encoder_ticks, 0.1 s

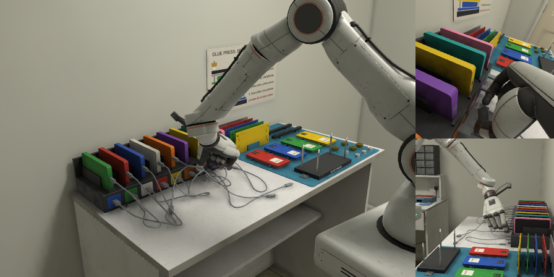R joints -22 39 99 -79 56 139, 726 98 28, 38 5 -92, 24 -97 4, 1, tips 26 50 155, 26 80 159, 10 64 89, -14 62 79, -32 59 72. Torso joints 518. Base. Camera -288 748 572, 79 -51 -34, -55 -84 -2
1798,2497,3172,1144,2683,3631,1,26,50,155,26,80,159,10,64,89,-14,62,79,-32,59,72,518,0,0,2048

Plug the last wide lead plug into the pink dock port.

1799,2500,3169,1142,2682,3632,0,29,79,138,33,50,137,9,64,89,-14,62,79,-31,59,72,518,0,0,2048
